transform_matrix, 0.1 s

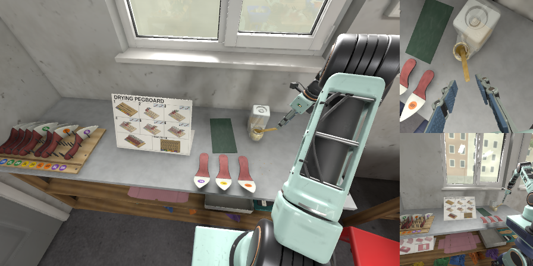R 595 -203 195, 10 19 -98, 72 -69 -6, 46. Base. Head 6 49. Camera -2 143 762, 66 7 -75, 10 -99 0
matrix: 0.687 0.720 0.100 0.595 0.698 -0.691 0.189 -0.203 0.205 -0.060 -0.977 0.195; gripper: 0.046
base: 0.000 0.000 0.000
head: 0.101 0.852

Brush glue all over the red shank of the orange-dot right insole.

matrix: 0.687 0.720 0.101 0.595 0.697 -0.692 0.188 -0.203 0.205 -0.059 -0.977 0.196
head: 0.098 0.850
